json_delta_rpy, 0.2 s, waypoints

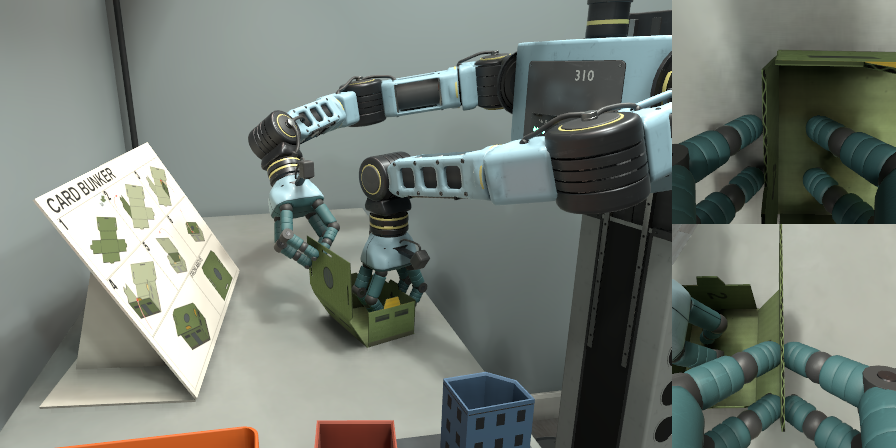R 544 -57 913, -5 64 -77, 100 8 0, 0, tips 19 -8 127, 19 5 126, -19 5 126, -19 -8 127. L 429 -21 816, -2 0 -100, 100 9 -2, 24, tips 19 20 130, 19 -20 131, -19 -21 131, -19 20 130. Base. Camera 804 670 1204, -36 -88 -29, -92 39 -2

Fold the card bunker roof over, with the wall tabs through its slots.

{"right": {"position": {"x": 0.4, "y": 0.6, "z": -0.9}, "thumb": {"thumb_x": 0.0, "thumb_y": 3.9, "thumb_z": -1.5}, "index": {"index_x": 0.0, "index_y": -8.3, "index_z": -3.8}, "middle": {"middle_x": 0.0, "middle_y": -7.7, "middle_z": -3.7}, "ring": {"ring_x": 0.0, "ring_y": 12.1, "ring_z": -5.5}}, "left": {"position": {"x": 0.2, "y": 0.4, "z": -0.6}, "rotation": {"roll": 0.0, "pitch": 0.1, "yaw": 0.0}, "grip": 0.23, "thumb": {"thumb_x": 0.0, "thumb_y": 1.2, "thumb_z": 0.9}, "index": {"index_x": 0.0, "index_y": -0.8, "index_z": 0.1}, "middle": {"middle_x": 0.0, "middle_y": 0.1, "middle_z": 0.1}, "ring": {"ring_x": 0.0, "ring_y": 0.1, "ring_z": 0.9}}, "base": {"forward": -0.2, "left": 0.0, "turn_left": 0.0}}
